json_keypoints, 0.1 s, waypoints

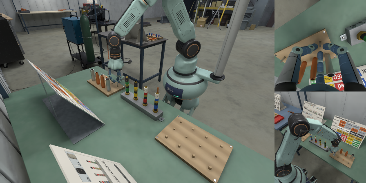R 381 -229 63, 0 -1 -100, 82 57 0, 18, tips 0 -17 147, 15 8 146, -14 9 147. Base. Camera 833 404 496, -59 -58 -56, -71 70 2
{"arm": {"points": [380.2, -228.1, 182.6, 365.2, -239.5, 62.6, 396.1, -218.1, 62.6], "thumb": [0.0, -16.6, 146.7], "index": [14.6, 8.3, 146.3], "middle": [-14.4, 8.7, 146.7]}, "base": [0.0, 0.0, 0.000]}

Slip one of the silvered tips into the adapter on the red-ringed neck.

{"arm": {"points": [378.5, -227.4, 166.2, 363.2, -239.1, 46.2, 394.9, -217.1, 46.2], "thumb": [0.0, -16.9, 146.7], "index": [15.2, 8.6, 146.5], "middle": [-15.1, 8.8, 146.9]}, "base": [0.2, -0.6, 0.000]}
